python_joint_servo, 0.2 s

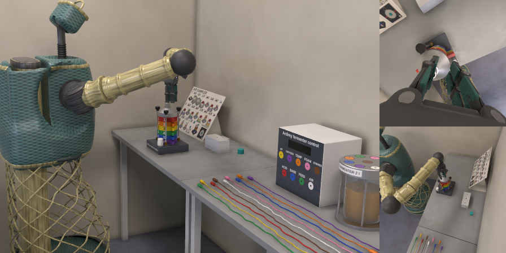R joints 118 43 77 119 -69 -86 119, 606 -98 295, 0 0 -100, -72 -70 0, 30. Torso joints 570. Base. Camera -618 -2487 780, 48 85 -23, 87 -49 2
arm.servo_j([2.061, 0.743, 1.352, 2.070, -1.205, -1.509, 2.078])
arm.gripper.move(0.030)
torso.move(0.570)
base.move(0.000, 0.000, 0.000)

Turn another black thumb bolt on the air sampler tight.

arm.servo_j([2.057, 0.766, 1.356, 2.105, -1.211, -1.508, 1.936])
